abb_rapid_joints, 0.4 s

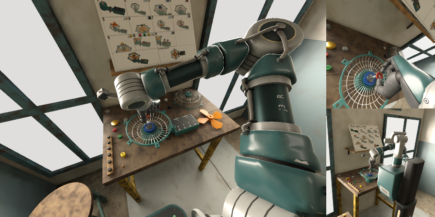R joints 122 35 -110 127 81 -92 117, 403 -81 161, -1 0 -100, 87 -50 0, 9, tips 18 30 107, 18 62 108, 6 45 62, -10 43 56, -22 41 51. Torso joints 562. Base. Head -21 43. Camera 70 -33 498, 71 -26 -66, -36 -93 -2
MoveAbsJ [122.3,35.1,-109.5,126.7,81.0,-92.2,117.0], vmax, fine, tool0;
g_MoveTo 9.1;
Set_thumb [17.6,29.8,106.9];
Set_index [17.8,62.3,107.9];
Set_middle [6.3,45.4,62.5];
Set_ring [-10.0,43.0,55.8];
Set_little [-21.9,41.3,50.8];
Set_torso [562.2];
Set_base [0.0,0.0,0.0];
Set_head [-20.8,43.5];

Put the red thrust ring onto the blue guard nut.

MoveAbsJ [120.3,36.5,-111.1,126.9,77.7,-90.8,116.9], vmax, fine, tool0;
g_MoveTo 0.0;
Set_thumb [17.4,34.9,103.9];
Set_index [18.9,55.7,104.7];
Set_middle [6.3,44.6,63.0];
Set_ring [-10.1,43.3,55.7];
Set_little [-21.1,40.5,51.5];
Set_base [0.1,0.1,0.0];
